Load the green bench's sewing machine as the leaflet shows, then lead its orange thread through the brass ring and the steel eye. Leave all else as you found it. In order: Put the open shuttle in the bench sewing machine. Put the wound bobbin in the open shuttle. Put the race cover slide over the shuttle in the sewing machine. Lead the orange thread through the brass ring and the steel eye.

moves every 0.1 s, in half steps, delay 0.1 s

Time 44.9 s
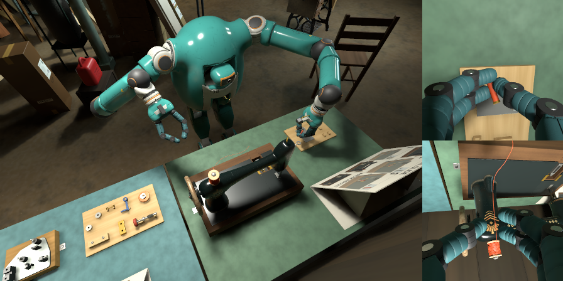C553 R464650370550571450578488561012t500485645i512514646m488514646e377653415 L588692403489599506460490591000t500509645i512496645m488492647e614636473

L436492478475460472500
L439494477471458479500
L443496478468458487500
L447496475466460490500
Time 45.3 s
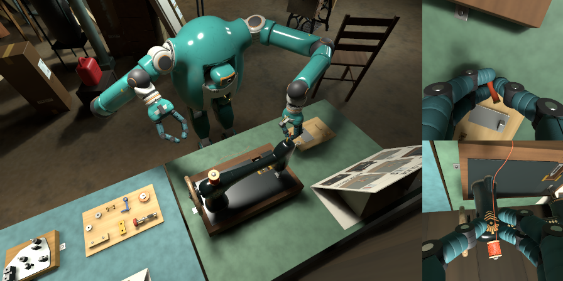C553 R464650370550571450578488561012t500485645i512514646m488514646e377653415 L575691398511598486435518574000t500509645i512495646m488492647e611633468

L448500474463460495500
L449502472461460498500
L450504470462460504500
L448504469460462507500
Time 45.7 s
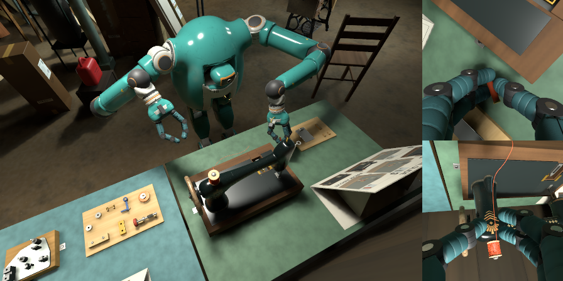C553 R464650370550571450578488561012t500485645i512514646m488514646e377653415 L564690391522590463418538543000t500509645i512495646m488492647e607636463

L448506466460464510500
L447506461461464513500e459534467
L444510454468470513500e451532461
L441514451476480511500e443530459
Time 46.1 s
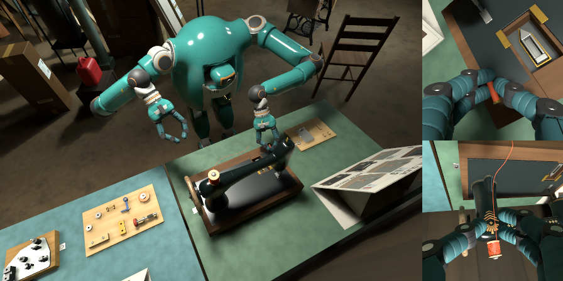C553 R464650370550571450578488561012t500485645i512514646m488514646e377653415 L552691382528578444408539508000t500509645i512495646m488492647e600643456

L452520453487490506500
L465520458t500497499i500501500m500504499
L477518469
L487514480500500500500
